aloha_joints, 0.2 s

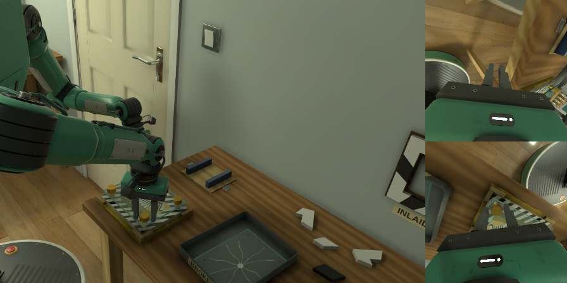R joints 96 30 -122 102 89 -59 -17, 554 -135 857, 0 1 -100, -100 4 0, 36. L joints 0 35 -21 119 -143 72 -98, 483 215 778, 38 -33 -86, 65 -57 51, 13. Torso joints 666. Base. Camera 713 -883 1529, 0 87 -49, 99 6 10
[-0.001, 0.610, -0.361, 2.077, -2.488, 1.261, -1.715, 0.11, 1.674, 0.518, -2.137, 1.774, 1.552, -1.037, -0.292, 0.32, 0.666, 0.000, 0.000, 0.000]

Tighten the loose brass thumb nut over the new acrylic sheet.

[-0.002, 0.610, -0.361, 2.076, -2.488, 1.259, -1.716, 0.11, 1.670, 0.522, -2.135, 1.774, 1.551, -1.036, -0.799, 0.32, 0.667, 0.000, 0.000, 0.000]
